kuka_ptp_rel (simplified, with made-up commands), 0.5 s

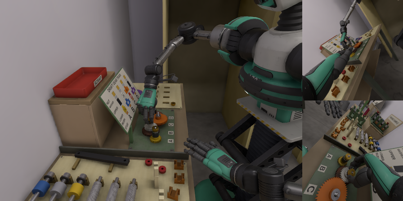R joints 106 69 -119 114 100 -35 -26, 451 -188 78, 0 -1 -100, 48 88 -1, 17, tips 16 32 123, 25 62 125, 6 66 125, -10 43 56, -22 42 51. L joints -2 78 -31 131 124 -18 -79, 320 109 52, 16 -44 -88, -31 83 -47, 28, tips 55 -104 74, 27 -140 101, 5 -153 102, -18 -145 97, -40 -122 85. Torso joints 237. Base. Camera 575 507 547, -16 -87 -47, -98 20 -3

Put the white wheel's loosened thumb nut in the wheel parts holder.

R: PTP_REL {A1 -11.98, A2 -14.20, A3 16.40, A4 -21.83, A5 19.29, A6 -35.77, A7 -57.56}
R: GRIP(2.4)
R: SET_thumb({thumb_x -0.6, thumb_y -10.1, thumb_z 5.6})
R: SET_index({index_x 0.5, index_y 5.8, index_z 2.6})
R: SET_middle({middle_x 0.8, middle_y 5.3, middle_z 3.3})
L: PTP_REL {A1 -0.37, A2 0.41, A3 0.52, A4 0.32, A5 0.55, A6 0.15, A7 -0.29}
L: GRIP(28.4)
SET_torso({t1 -1.6})
